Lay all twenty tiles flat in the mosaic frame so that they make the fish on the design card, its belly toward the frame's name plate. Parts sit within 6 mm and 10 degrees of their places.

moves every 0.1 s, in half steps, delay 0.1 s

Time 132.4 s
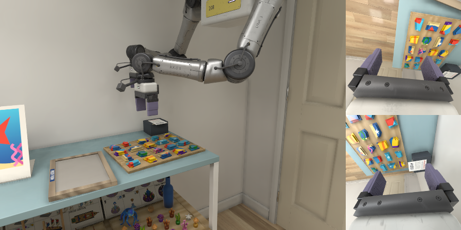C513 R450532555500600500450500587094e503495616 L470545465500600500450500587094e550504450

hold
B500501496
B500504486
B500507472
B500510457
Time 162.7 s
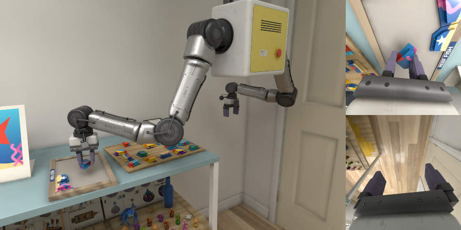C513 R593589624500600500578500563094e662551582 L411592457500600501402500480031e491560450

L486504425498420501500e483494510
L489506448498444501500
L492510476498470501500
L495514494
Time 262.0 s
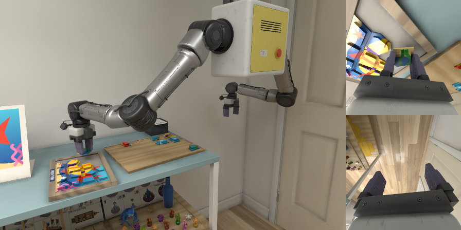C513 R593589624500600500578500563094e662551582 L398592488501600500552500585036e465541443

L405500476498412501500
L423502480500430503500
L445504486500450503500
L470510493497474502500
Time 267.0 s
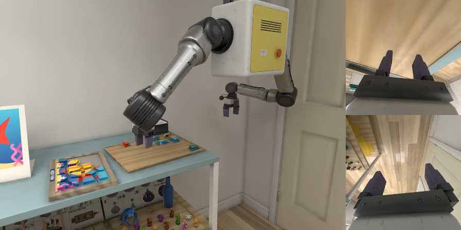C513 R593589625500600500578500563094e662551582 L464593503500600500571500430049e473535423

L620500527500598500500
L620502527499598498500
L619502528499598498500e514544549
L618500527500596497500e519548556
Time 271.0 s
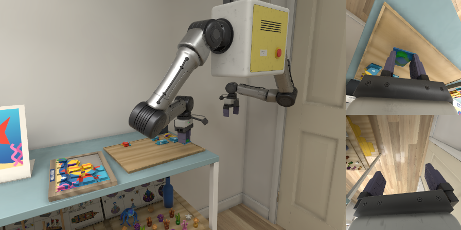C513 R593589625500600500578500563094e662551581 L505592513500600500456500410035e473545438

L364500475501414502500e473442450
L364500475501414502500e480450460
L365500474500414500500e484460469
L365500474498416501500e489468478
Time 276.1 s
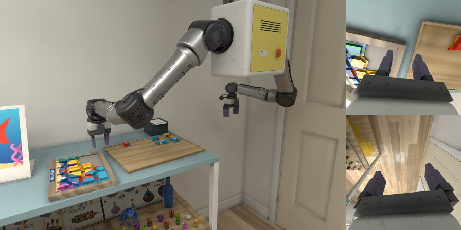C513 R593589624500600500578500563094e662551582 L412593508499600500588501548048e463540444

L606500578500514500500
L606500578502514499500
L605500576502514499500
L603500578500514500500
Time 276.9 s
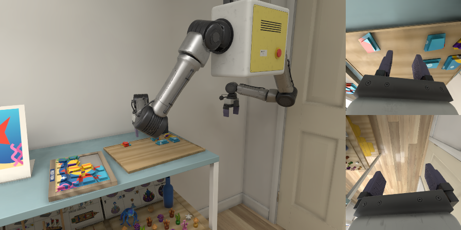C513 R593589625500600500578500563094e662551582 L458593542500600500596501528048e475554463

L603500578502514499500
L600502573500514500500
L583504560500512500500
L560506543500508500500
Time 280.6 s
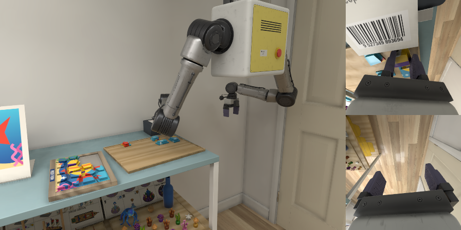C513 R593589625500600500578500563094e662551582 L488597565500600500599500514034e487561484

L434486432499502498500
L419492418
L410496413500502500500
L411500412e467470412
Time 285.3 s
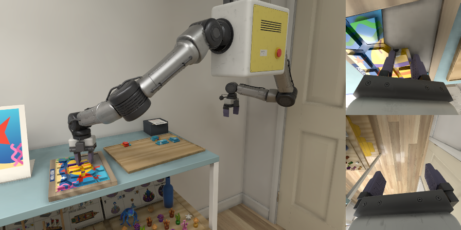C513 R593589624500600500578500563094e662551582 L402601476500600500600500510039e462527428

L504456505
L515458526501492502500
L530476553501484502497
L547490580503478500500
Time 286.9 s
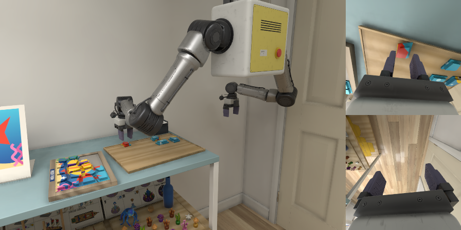C513 R593589625500600500578500563094e662551582 L434594533495600505579501562036e470550457

L500510500
hold
hold
hold
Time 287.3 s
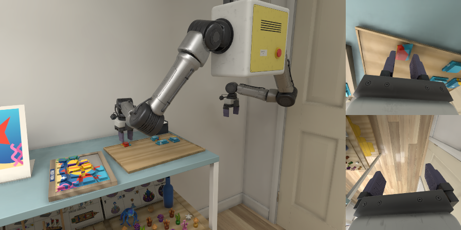C513 R593589625500600500578500563094e662551582 L434596533496600505579501561036e471550457

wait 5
L500514500
L498526501500502500500
L501526502
L500516503
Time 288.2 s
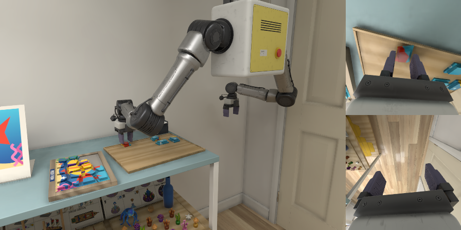C513 R593589624500600500578500563094e662551582 L434599533496600505579501561036e471551458

L500510500
hold
L500500500
L500498500500500500483
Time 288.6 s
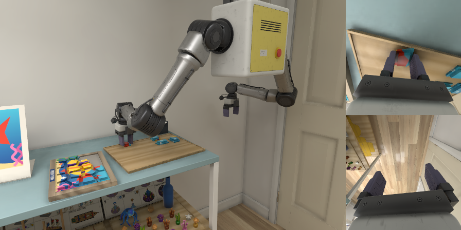C513 R593589625500600500578500563094e662551582 L434602534496600505579501561036e472551458

hold
hold
hold
hold
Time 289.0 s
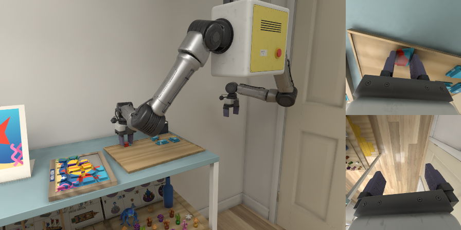C513 R593589625500600500578500563094e662551582 L434601534496600505579501561036e472551458

hold
hold
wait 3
L498476501
L498454497
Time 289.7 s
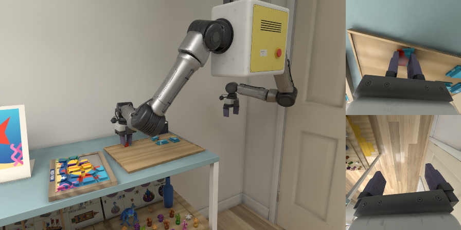C513 R593589625500600500578500563094e662551582 L434601534496600505579501561023e472551458

L490454473500502500500
L484472442499506498500
L476484411498510497500
L471492394496512498500
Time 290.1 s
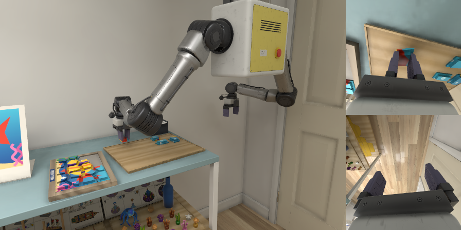C513 R593588625500600500578500563094e662551582 L433593530496600505580501560023e469548452

L468496387496512498500
L468500387495512496500
L468500387495512496500e502452423
L466500388496510498500
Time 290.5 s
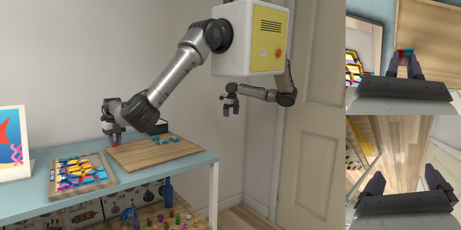C513 R593589624500600500578500563094e662551581 L426592504498600502586500552023e468538433

L468502387498510497500
L467502390499512498500
L473504410498510501500
L482506439498506501500
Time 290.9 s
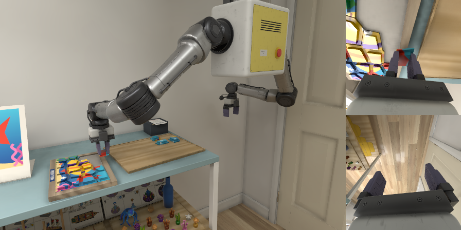C513 R593589624500600500578500563094e662551581 L419592480500600501590500544023e469527418

L492512469
L497516490
L500514500
L500510503
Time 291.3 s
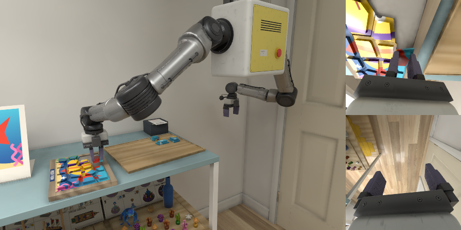C513 R593589624500600500578500563094e662551581 L416595471500600500591500542023e471524415

hold
hold
hold
L502504499
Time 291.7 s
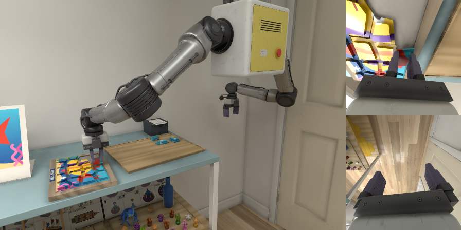C513 R593589625500600500578500563094e662551582 L416596471500600500591500542023e471525415

L502508499
L502510499
L500510500
L500510500
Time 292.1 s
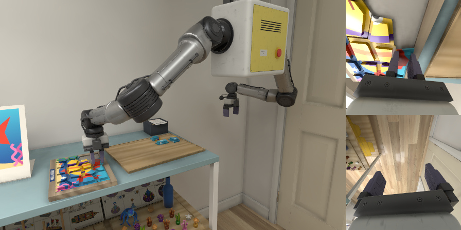C513 R593589625500600500578500563094e662551582 L417597471500600500591500542023e471526415

L500510500
L500508500
L500508500
L500508500
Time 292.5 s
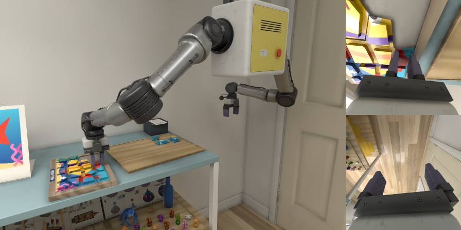C513 R593589625500600500578500563094e662551582 L417600471500600500591500542023e471527416

hold
L502502499
hold
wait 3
L500484500
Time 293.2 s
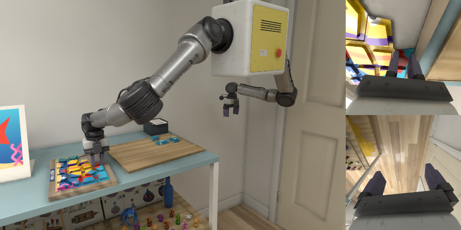C513 R593589625500600500578500563094e662551581 L417600471500600500591500542023e472527416

L500470500
L499474498
L499488498
hold
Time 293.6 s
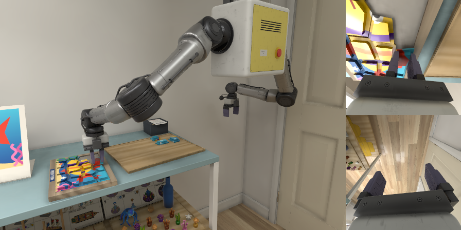C513 R593589624500600500578500563094e662551581 L417596471499600500591501542023e471525415

hold
hold
hold
L501504502
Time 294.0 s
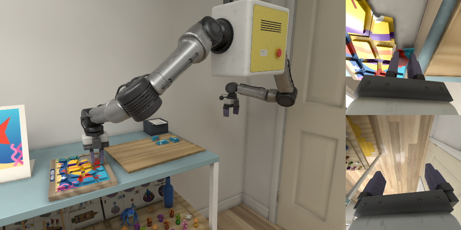C513 R593589624500600500578500563094e662551581 L417596471500600500591500542023e471525415

L500508503
L500510503
L498510501
L500510500
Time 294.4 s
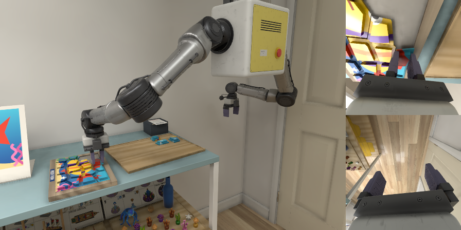C513 R593589625500600500578500563094e662551581 L417598471500600500591500542023e471525415

L500510500
L500510500
L500508500
L500506497
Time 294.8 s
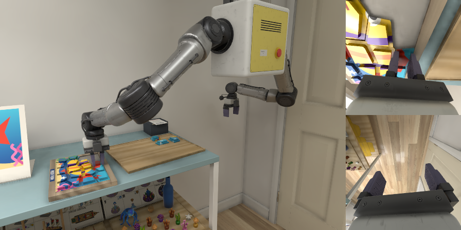C513 R593589625500600500578500563094e662551582 L417600471500600500591500542023e471527416

L500504497
hold
hold
L501500502500500500510
L501500502500500500504
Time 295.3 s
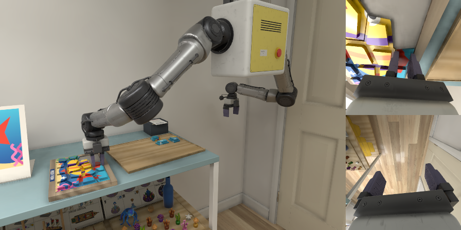C513 R593589625500600500578500563094e662551582 L417600471500600500591500542023e472527416

hold
hold
hold
hold
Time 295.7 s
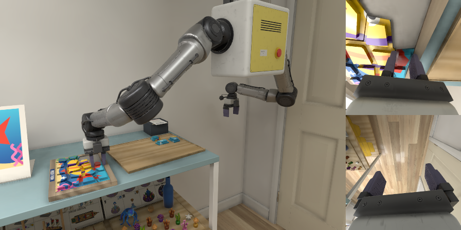C513 R593589625500600500578500563094e662551582 L417600471500600500591500542032e472527416

hold
hold
L500476500
L502456503
L516460528500496500500
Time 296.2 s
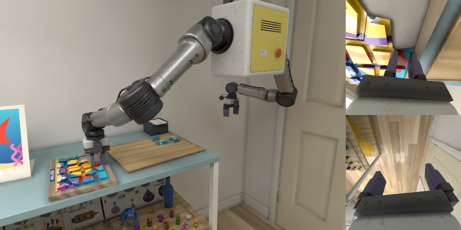C513 R593589625500600500578500563094e662551582 L417599471500600500591500542027e471526416

L536480555502492499523
L556494585502488499500
L567500600500486500500e506554545
L568500607500484500500e509562556
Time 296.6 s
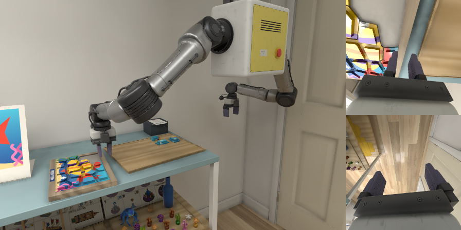C513 R593589624500600500578500563094e662551582 L422593479500600500589500545028e471528418

L570500607500484500500e511562564
L569500606500484500500e513562570
L569500606500484500500e516562578
L569500606500486500500
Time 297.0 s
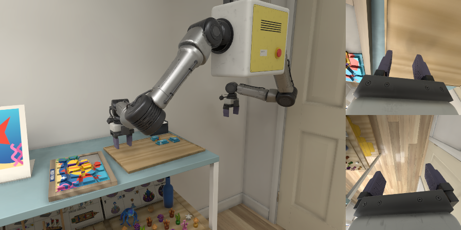C513 R593589625500600500578500563094e662551582 L437593502499600500583500556050e473541431

L570500607502486499500
L569500606502484499500
L569500606500484500500
L569500606500484500500
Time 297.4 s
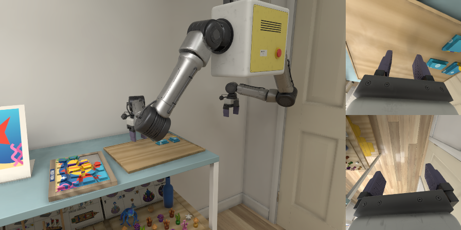C513 R593589625500600500578500563094e662551582 L452593525500600500576500565050e477553450

L570502603500486500500
L557504582500488500500
L539506558500492500500
L519510528
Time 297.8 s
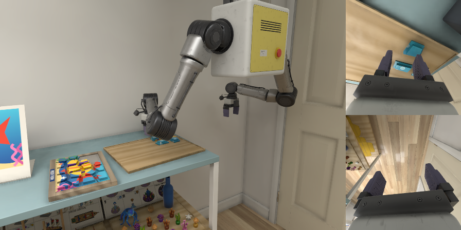C513 R593588625500600500578500563094e662551582 L467593550499600500567500574050e484560470

L506514508502498499500
L500514500
L499512498
hold
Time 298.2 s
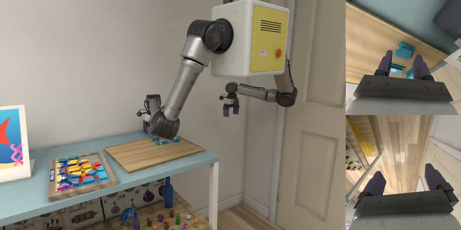C513 R593589624500600500578500563094e662551582 L470596553500600500566500575050e486561474

hold
hold
L500512500
L501524502
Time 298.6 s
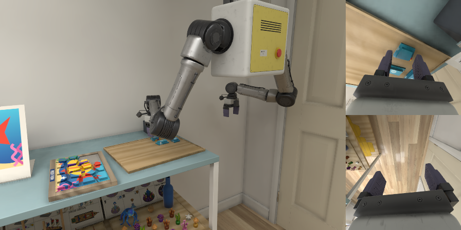C513 R593589624500600500578500563094e662551582 L470597553500600500566500575050e486561474

L501526502
L500518500
L499510498
hold
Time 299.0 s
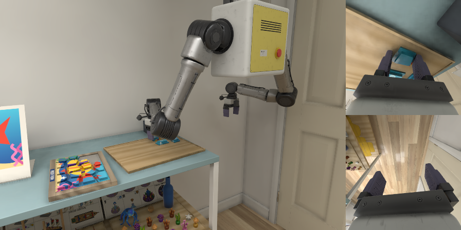C513 R593589625500600500578500563094e662551582 L470601554500600500566500575050e487562474

L500500500
L500498500500500500483
hold
L500500500
hold
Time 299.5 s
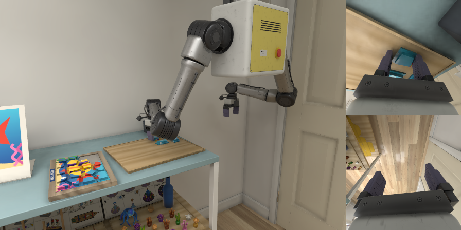C513 R593589625500600500578500563094e662551582 L470602553500600500566500575050e487562474

hold
hold
hold
hold
L500476500
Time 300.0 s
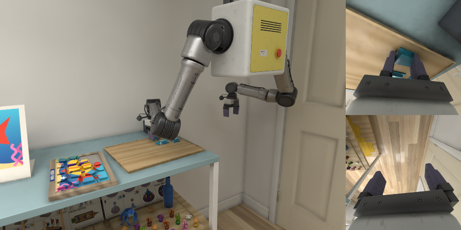C513 R593589625500600500578500563094e662551582 L470602553500600500566500575037e487562474

L498454497500502500500
L479454478500516500500
L458468454500532500500
L439482428500548500500
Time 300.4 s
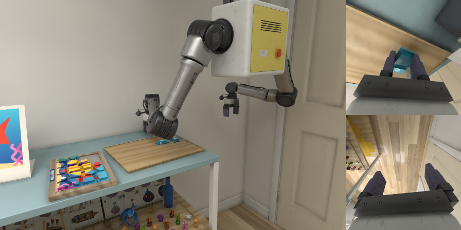C513 R593588625500600500578500563094e662551582 L467594551500600501572500569037e484560472

L428492414500558500500
L422496409499562498500
L420498410499564498500
L419500408498564501500
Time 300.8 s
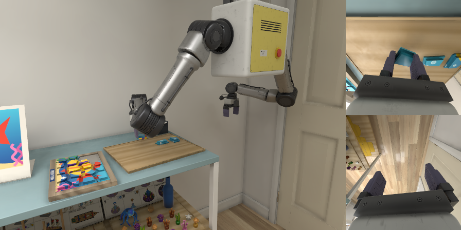C513 R593589624500600500578500563094e662551582 L452592532500600500594500533037e472551455

L420500407500564500500
L422500406500564500500
L420498407500564500500
L420498410500564500500
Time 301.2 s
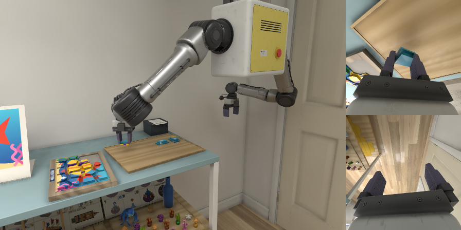C513 R593589624500600500578500563094e662551582 L435592512500600500599500485037e462535437

L420500410500566500500
L422500409500566500500
L426500411500562500500
L438504427501550502500
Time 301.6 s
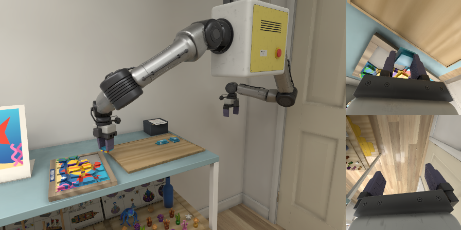C513 R593589625500600500578500563094e662551581 L420592494501600500584500445037e456518427

L454506449501536502500
L478512474498520501500
L494516492
L500514500
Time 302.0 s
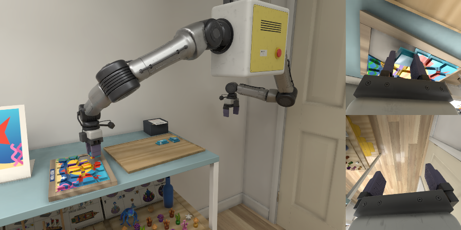C513 R593589624500600500578500563094e662551582 L410594482500600500565500424037e455512424

L501510502500500500500
L500506500
hold
hold
